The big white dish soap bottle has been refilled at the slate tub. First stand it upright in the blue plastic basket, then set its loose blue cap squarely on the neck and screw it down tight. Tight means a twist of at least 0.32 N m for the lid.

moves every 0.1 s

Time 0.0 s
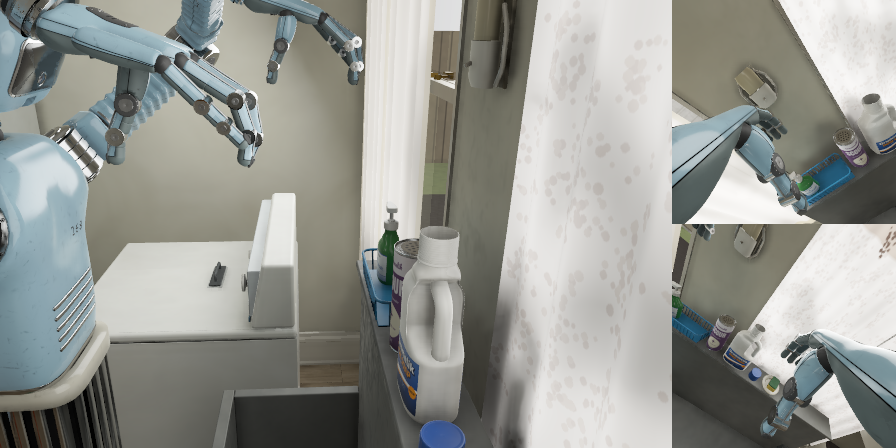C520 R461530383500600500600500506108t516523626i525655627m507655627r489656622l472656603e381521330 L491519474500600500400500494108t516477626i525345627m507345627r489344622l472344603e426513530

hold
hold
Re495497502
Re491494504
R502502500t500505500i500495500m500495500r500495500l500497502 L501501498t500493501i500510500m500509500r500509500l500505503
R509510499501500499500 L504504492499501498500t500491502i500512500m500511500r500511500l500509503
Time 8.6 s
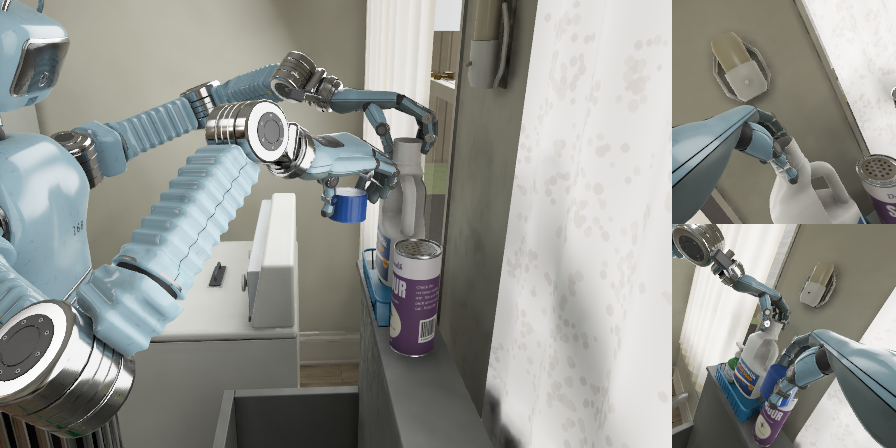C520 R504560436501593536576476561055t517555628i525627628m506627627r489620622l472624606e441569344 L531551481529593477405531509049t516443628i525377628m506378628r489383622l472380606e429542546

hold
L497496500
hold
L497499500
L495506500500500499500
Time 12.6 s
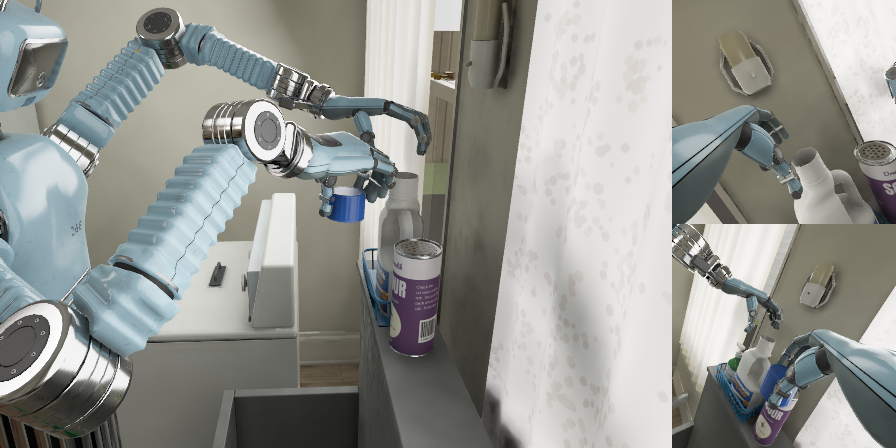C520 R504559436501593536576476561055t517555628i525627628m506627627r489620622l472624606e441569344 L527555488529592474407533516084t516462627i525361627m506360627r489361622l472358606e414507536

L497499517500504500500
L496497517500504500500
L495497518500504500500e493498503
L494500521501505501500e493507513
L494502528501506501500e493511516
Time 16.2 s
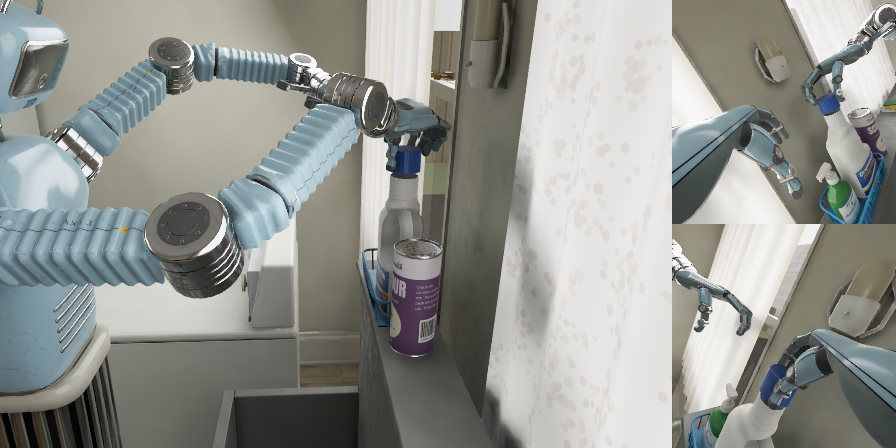C520 R531553479501592540565469569055t517555628i525627628m506627627r489620622l472624606e461559386 L517555533515593466419532549084t516462627i525361627m506360627r489361622l472358606e411521549

R499505500m501491500
R499505500
R500505499
R500505499
R500505500
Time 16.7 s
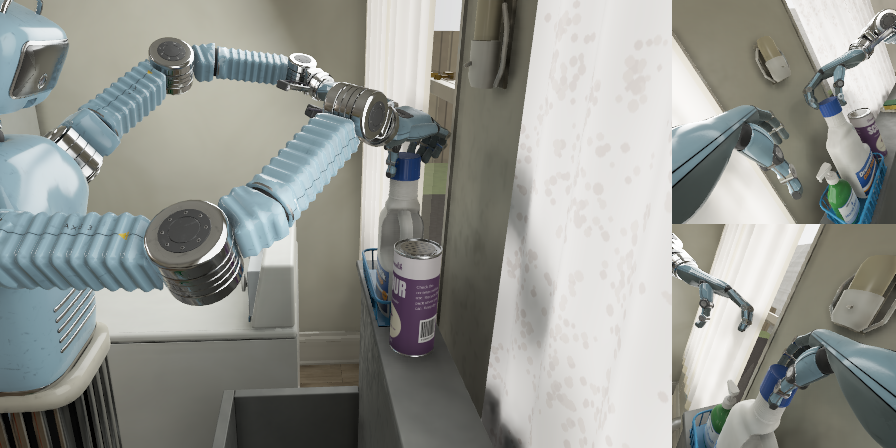C520 R531556479501592540565469569055t517555628i525627628m507627628r489620622l472624606e461561386 L517555533516593466419532549084t516462627i525361627m506360627r489361622l472358606e411521549

R499505500
R499505499
R500505499
R500505500
R499505500
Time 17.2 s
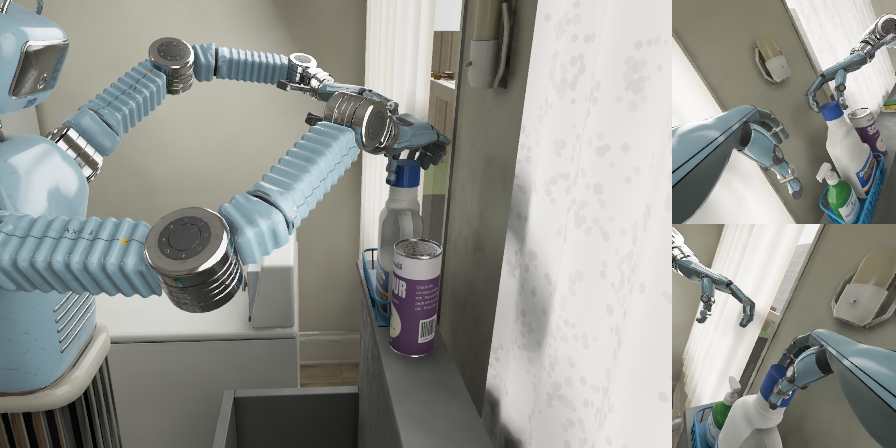C520 R531559479501592540566469569055t517555628i525627628m507627628r489620622l472624606e461562385 L517555533516593466419532549084t516462627i525361627m506360627r489361622l472358606e411521549

R499505500
R499505499
R499505499
R500505499
R500505500
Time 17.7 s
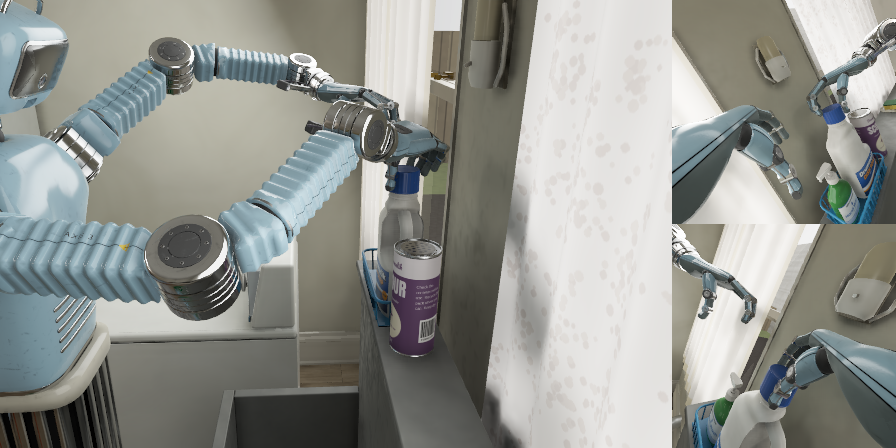C520 R531562479501592540565469569055t517555628i525627628m507627628r489620622l472624606e461564384 L517555533515593466419532549084t516462627i525361627m506360627r489361622l472358606e411521549

R499505500
R499505500
R499505500
R499507500
R500508500
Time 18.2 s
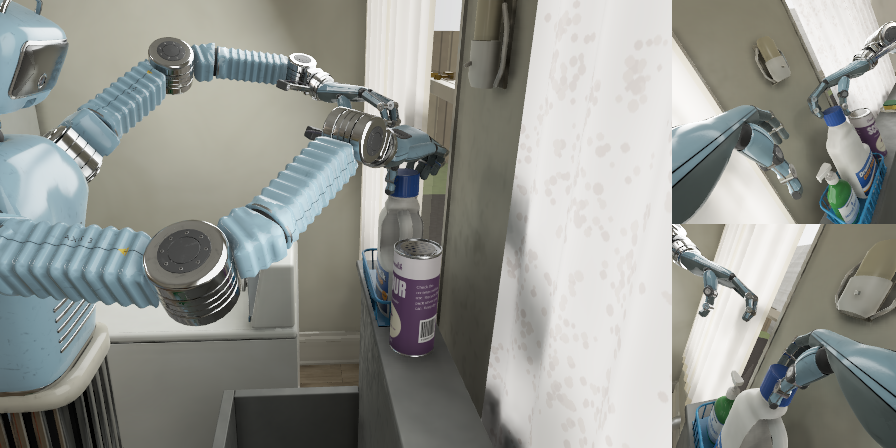C520 R531564479501591541565468569055t517556628i525627628m507627628r489620622l472624606e461566384 L517555533516593466419532549084t516462627i525361627m506360627r489361622l472358606e411521549

R500500500500500500500
hold
hold
hold
hold
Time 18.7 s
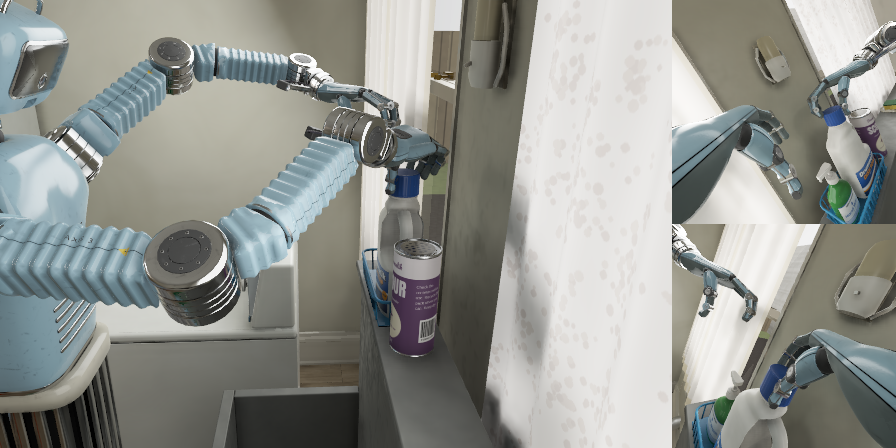C520 R531563479502591541565468569055t517556628i525627628m507627628r489620622l472624606e461566384 L517555533516593466419532549084t516462627i525361627m506360627r489361622l472358606e411521549

hold
R499501500499508501500
R498501501499516501500
R497502501499518500500
R497502501500518500500
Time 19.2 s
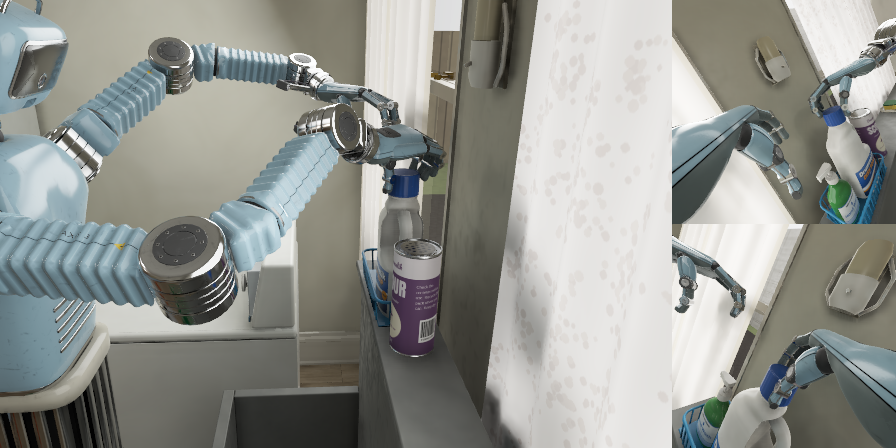C520 R530564479510592539579469553055t517556628i525628627m507627628r489620622l472624606e460564382 L517555533516593466419532549084t516462627i525361627m506360627r489361622l472358606e411521549

R498502501500519500500
R498502502499519500500
R498502502499519501500
R498502501500519501500e503500521
R498502502500519500500
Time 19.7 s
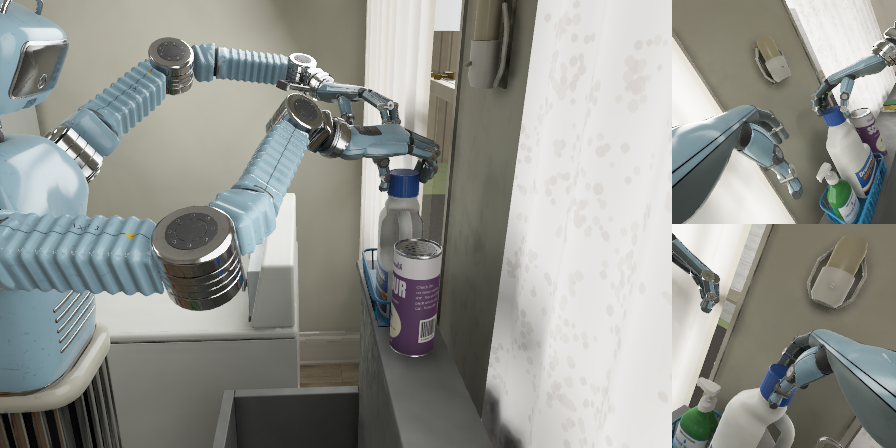C520 R530564480523591533593469521055t517556628i525628627m507627628r489620622l472624606e461563388 L517555533515593466419532549084t516462627i525361627m506360627r489361622l472358606e411521549

R498501502499519500500
R498502502499519500500e500483524
R498502502500519500500e500475524
R499502502500519501500e498473527
R499502502499519501500e495471528
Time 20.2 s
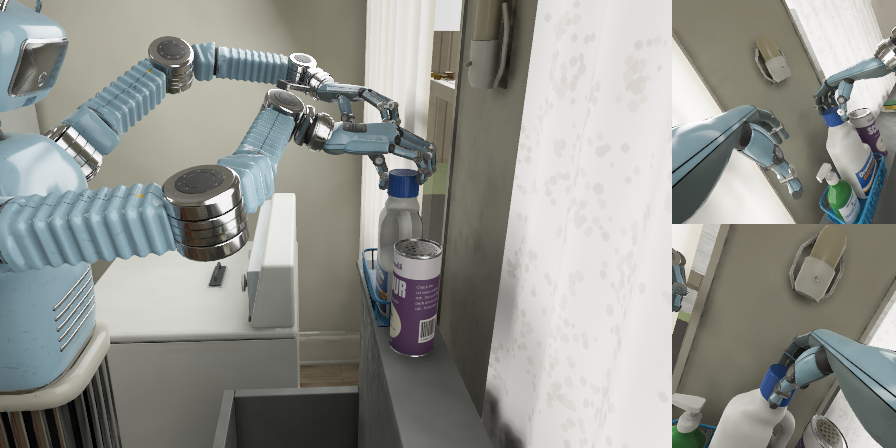C520 R530564480533591523594469487055t517556628i525628627m507627628r489620622l472624606e461553401 L517555533516593466419532549084t516462627i525361627m506360627r489361622l472358606e411521549

R499502502499519500500e493473532
R499502502499519500500e491476535
R499502502499519501500e488479538
R500502502500518501500e486483538
R500502501500511500500t501512499i498484500m500490499
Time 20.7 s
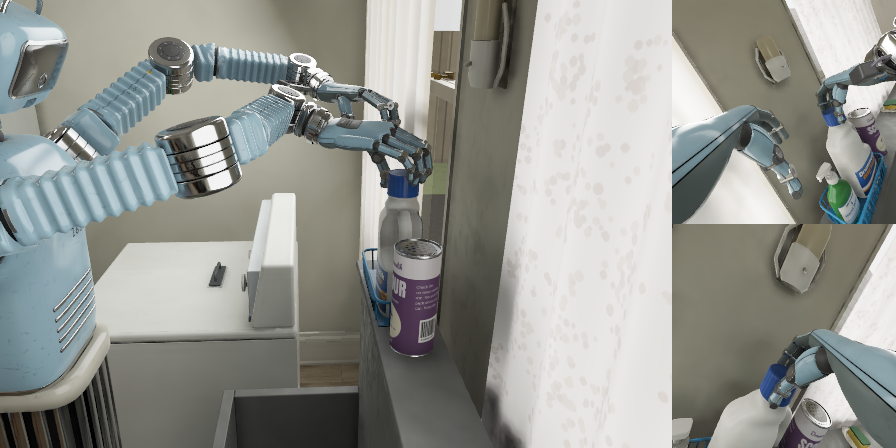C520 R530564481539592510585469457055t517556628i525627628m507627628r489620622l472624606e456541420 L517555533516593466419532549084t516462627i525361627m506360627r489361622l472358606e411521549

R500502500500504500500
hold
hold
R500501500t501509500i498488500m500492499 Lt500496500i500504500m500504500r500503500l500503500
Rt500503500i499496500m500497500e498494501 Lt500496501i500503501m500501500
